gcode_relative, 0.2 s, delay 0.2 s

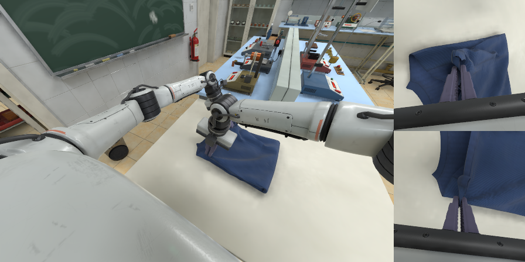R 442 170 868, 7 15 -99, -1 -99 -15, 6. L 649 159 867, 9 -53 -85, -6 -85 52, 7. Base. Head 32 46. Camera 138 43 1334, 59 37 -72, 53 -85 0

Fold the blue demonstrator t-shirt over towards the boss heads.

T1 G91 G1 X0.4 Y1.5 Z-3.2 A0.0 B0.0 C0.0 S7.2
T2 G91 G1 X1.4 Y7.3 Z-2.4 A-1.1 B-0.1 C0.0 S8.0
